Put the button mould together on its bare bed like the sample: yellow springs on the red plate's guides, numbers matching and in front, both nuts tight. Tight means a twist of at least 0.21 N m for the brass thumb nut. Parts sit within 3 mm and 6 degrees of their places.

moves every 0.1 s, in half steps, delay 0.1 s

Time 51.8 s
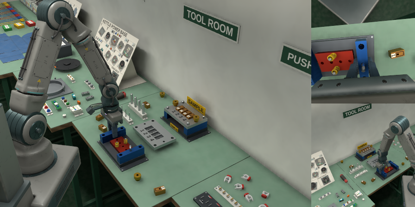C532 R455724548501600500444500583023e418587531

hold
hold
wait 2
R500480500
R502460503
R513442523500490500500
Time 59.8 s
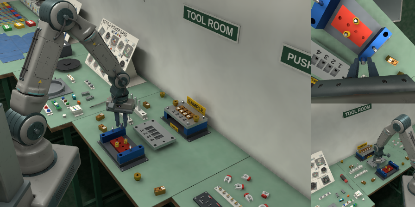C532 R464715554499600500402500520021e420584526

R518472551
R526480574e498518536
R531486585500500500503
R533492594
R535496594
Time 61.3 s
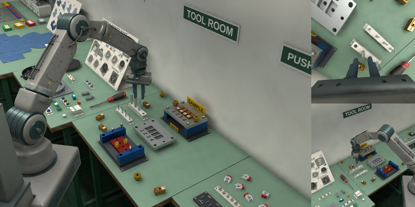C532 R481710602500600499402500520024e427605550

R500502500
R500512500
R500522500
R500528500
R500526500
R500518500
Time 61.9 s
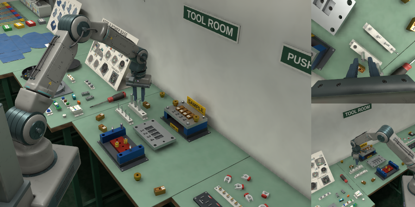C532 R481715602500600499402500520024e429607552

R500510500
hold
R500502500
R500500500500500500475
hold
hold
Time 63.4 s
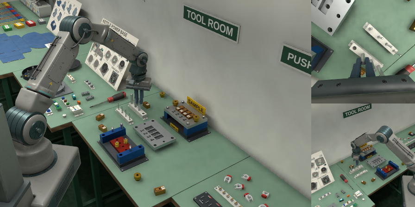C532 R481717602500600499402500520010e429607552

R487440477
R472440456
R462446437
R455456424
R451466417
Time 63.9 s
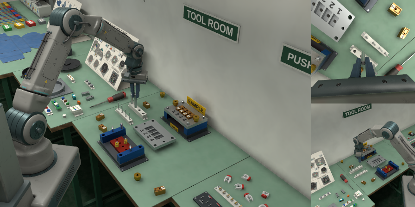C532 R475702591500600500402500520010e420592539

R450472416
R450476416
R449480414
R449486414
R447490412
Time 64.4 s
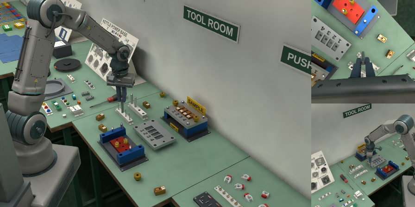C532 R461696568500600500402500520010e410580521

R447496412
R450504416
R455518424
R463530438
R477530463
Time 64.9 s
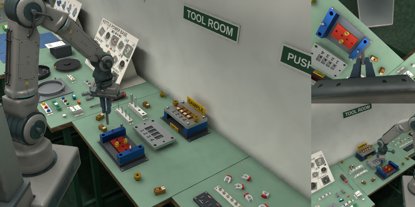C532 R448698546500600500402500520010e403574506

R490524482
R498514494
hold
R500500500
hold
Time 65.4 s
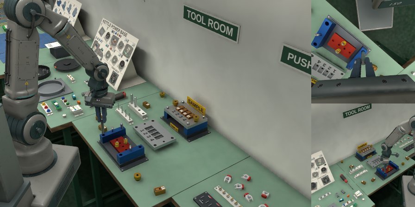C532 R446702542500600500402500520010e404575507

hold
R500502500
R498504501
R498512501
R500518500
R502526499
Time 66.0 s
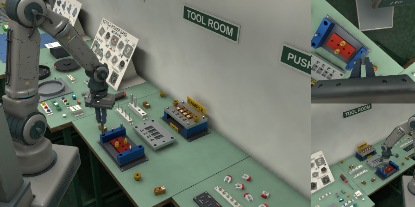C532 R445705542499600500402500520010e405575509

R500532500
R500534500
R500532500
R500532500
R500530500
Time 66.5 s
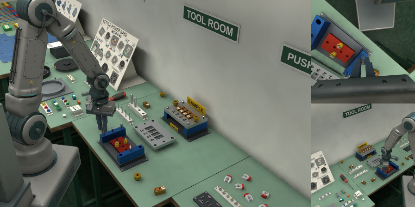C532 R445714542499600500402499520010e410578517

R500522500
R499512498
hold
R500500500
hold
R500500500
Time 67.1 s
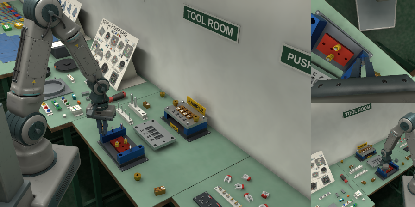C532 R445717542499600500402500520010e413580519

R500500500500500500511
hold
hold
hold
hold
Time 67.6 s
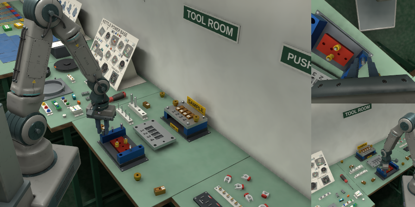C532 R445717542499600500402500520021e413580519

hold
hold
hold
hold
R500484500
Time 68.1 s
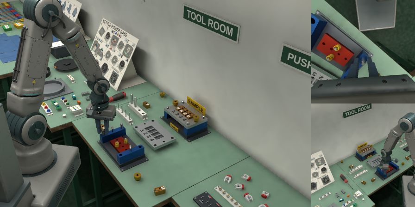C532 R445717542499600500402500520021e413580519

R502466503
R511464524
R522472550
R532482572
R539486585500500500503e509520549
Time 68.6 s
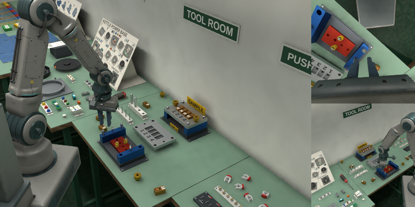C532 R450709552500600500402500520021e410579519

R541490593
R543494594
R541496593
R541496593
R541498593
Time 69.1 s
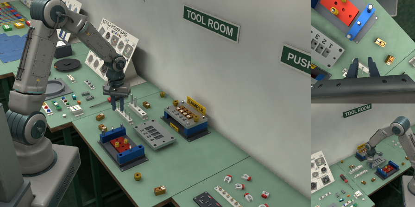C532 R461707577500600499402500520024e415587534

R543500592
R543500594
R541502593
R539508585
R534512574
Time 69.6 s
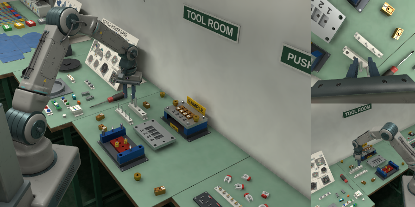C532 R472708602500600499402500520024e422600549

R523512552
R514512527
R507506510
hold
R500500500
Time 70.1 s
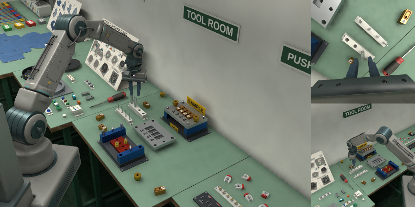C532 R476710609500600499402500520024e425607554

hold
R500502500
R500510500
R502522499
R502528499
R502526499
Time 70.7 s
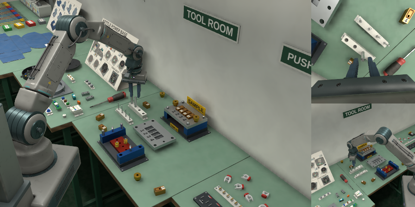C532 R476714609500600500402500520024e425608555

R500518500
R500510500
hold
hold
R500500500500500500475
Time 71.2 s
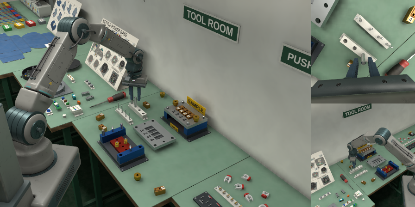C532 R476717609500600500402500520024e426609556

hold
hold
hold
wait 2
R500478500
R499458496
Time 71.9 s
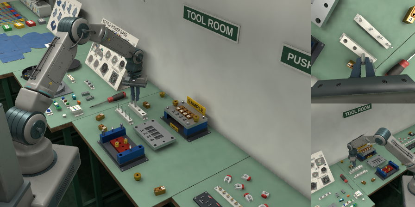C532 R476716609500600499402500520010e426609555

R502456474
R504468446
R508474419
R510476404
R512480397
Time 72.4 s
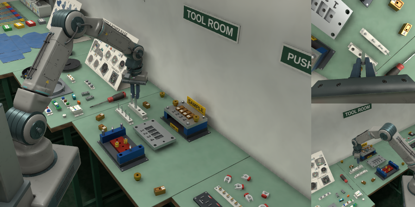C532 R477707593500600500402500520010e424598544

R512484397e492460450
R509486397
R509486397
R511486396
R511488396
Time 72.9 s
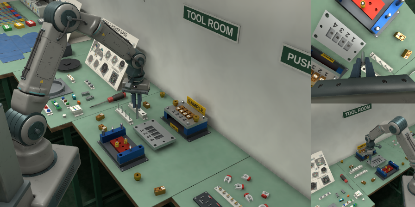C532 R480703565500600500402500520010e423588529

R509490397
R511492396
R511494396
R511494398
R510498404
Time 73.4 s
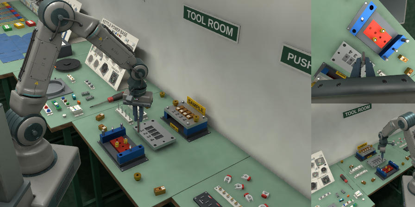C532 R483701537500600500402500520010e423582516

R509502417
R505508441
R505508465499500498500
R501506484
hold
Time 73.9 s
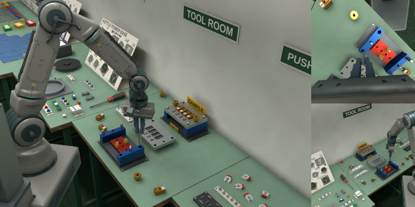C532 R485702523500600500402500520010e424581511

hold
hold
R500502500
R499504498
R499510498
R499518498
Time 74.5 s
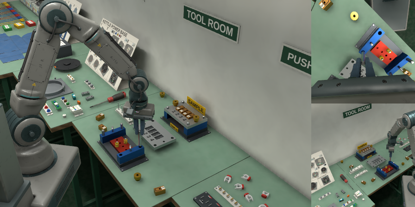C532 R485704523500600500402500520010e425581511

R500526500
R500530500
R500532500
R499534498
R499534498
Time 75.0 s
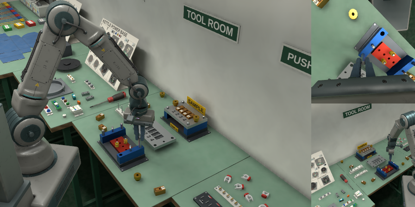C532 R485712522500600500402500520010e430584514

R500530500
R500522500
R500512500
R500506500
hold
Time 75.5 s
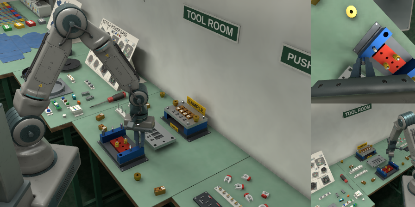C532 R485717522500600500402500520010e434587515

hold
R500502500500500500511
hold
hold
hold
hold
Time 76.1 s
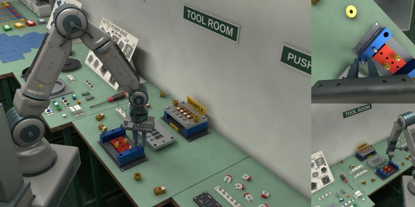C532 R485717522500600500402500520021e434587515

hold
hold
R500482500
R499466506
R494464531
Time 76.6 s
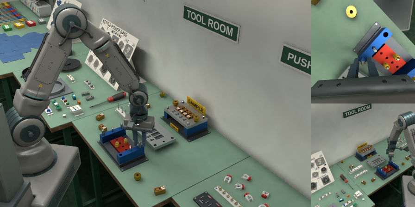C532 R485715523500600500402500520021e431585514

R491472562
R488482588
R485486602500500500503
R483490611
R483492613501500502500
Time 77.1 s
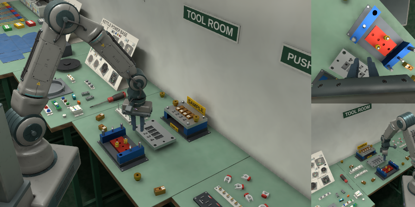C532 R482708543500600499402500520024e425585523

R485494612
R483496611e487522555
R483496611
R483498613
R483500611500500500500
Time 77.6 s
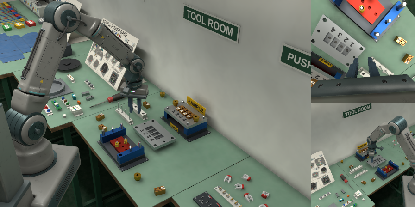C532 R477707573500600500402500520024e422592537

R483500611
R483502611
R485504609
R486506604
R487508594
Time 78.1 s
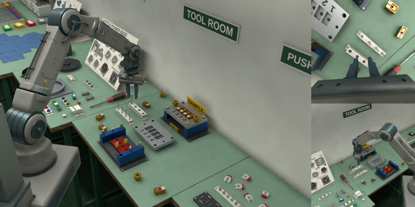C532 R473708603500600499402500520024e421603552

R490512567
R494512541
R498508518
hold
hold
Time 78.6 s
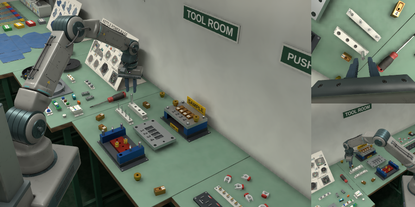C532 R471710617500600499402500520024e421609557

R501498497
R502500499
R500512500
R500524500
R500528500
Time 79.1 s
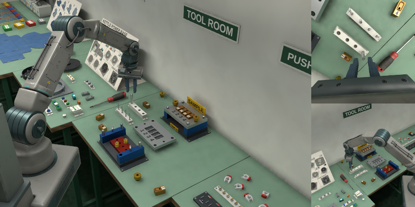C532 R471712616500600499402500520024e422610558

R501524502
R500518500
R500510500
R500504500
hold
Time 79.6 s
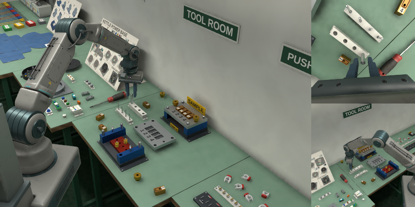C532 R471717617500600499402500520024e423612559

R500500500500500500475
hold
hold
hold
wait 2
R500478500
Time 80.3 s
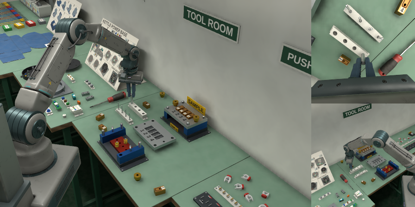C532 R471717617500600499402500520010e423612559

R501456494
R499440470
R497440439
R496448413
R495460397
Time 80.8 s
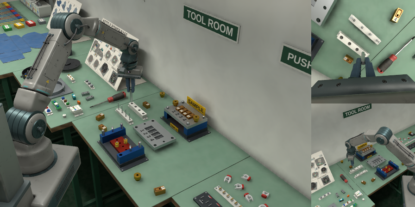C532 R471704608500600500402500520010e419599549

R495472390
R495478387e480448436
R495482387
R494484388
R495486387
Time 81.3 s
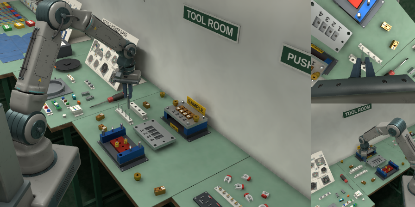C532 R469698578500600500402500520010e415585530

R495490387
R495492387
R495494387
R495498387
R495500387
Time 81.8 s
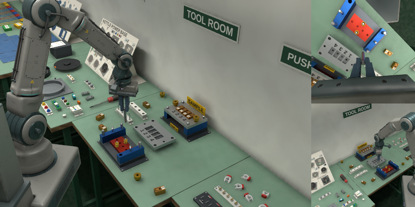C532 R468696547500600500402500520010e411577513

R494504388
R494508388
R496516394
R496522406
R498524436
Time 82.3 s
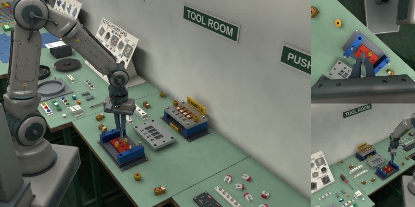C532 R467698517499600500402499520010e409575502

R499522467
R501514487
R501504497
R500500500499500498500
hold
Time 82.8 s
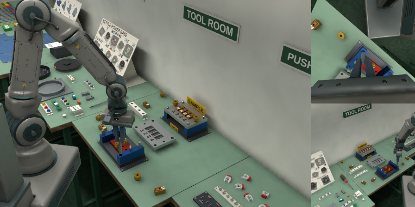C532 R466702510499600500402500520010e411575502

hold
R500500500
R498504501
R498512501
R500520500
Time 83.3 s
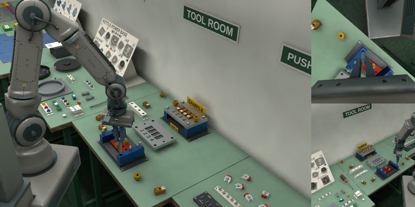C532 R466703511500600499402500519010e412576503

R500526500
R500530500
R500532500
R500532500
R500532500
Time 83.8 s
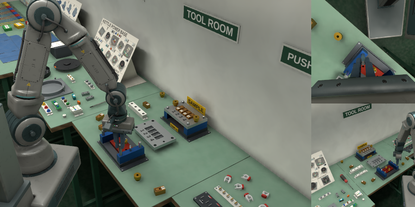C532 R466712511500600499402500519010e419578507

R499532498
R499522498
R500512500
hold
R500502500
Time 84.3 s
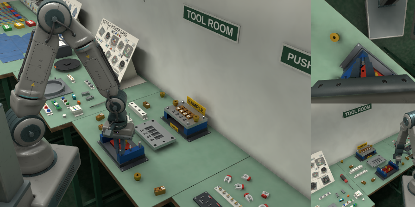C532 R466717510500600499402500519010e424580509

hold
hold
R500502500500500500511
hold
hold
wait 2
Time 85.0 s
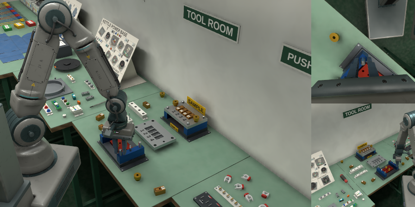C532 R466717510500600499402500520021e424581509

hold
R500482500
R503464505500502500500
R517458525500512500500
R535464548500524500500
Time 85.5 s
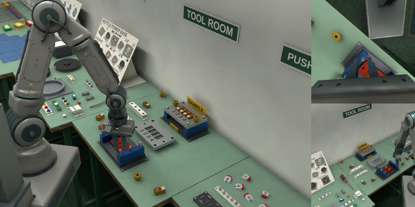C532 R467711513500600500403500523021e419579508

R553484570500536500500
R561502582501544502540
R564516587501546502540e537540579
R564524587500544500537e536546582
R563530588500544500500
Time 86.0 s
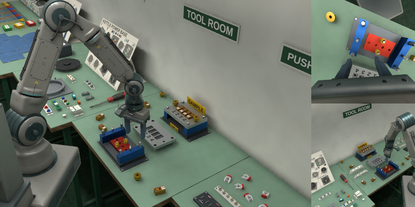C532 R483712534499600499419500558067e426587525

R560534585500542500500
R557536577502540499500
R549538568502536499500
R534532547502524499500
R520526525502512499500
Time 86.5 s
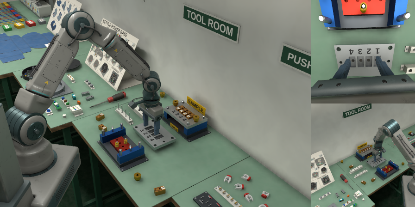C532 R497721553499600499442500582067e435601541

R507512510502506499500
hold
hold
R499500498
hold
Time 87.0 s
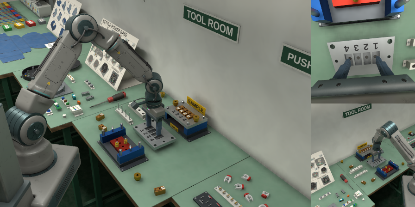C532 R498723555500600500445500583067e436603542

hold
R502508499
R502516499
R502520499
R502516499
R500512500
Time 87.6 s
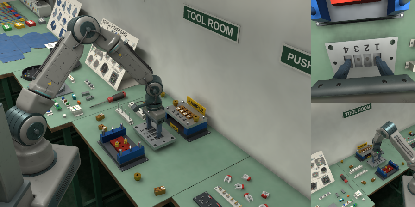C532 R498726554500600500445500583067e438605543

R500508500
hold
hold
R500500500500500500460
R498500501500500500460
R500500500500500500460
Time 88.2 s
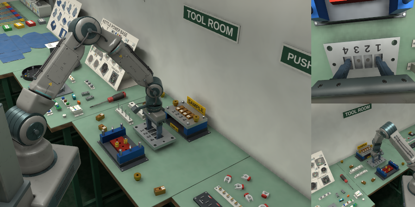C532 R498727554500600500445500583056e438605543

R500500500500500500490
R500500500500500500490
R500500500500500500490
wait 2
R500484500
R497462499
R484432491
R469410480
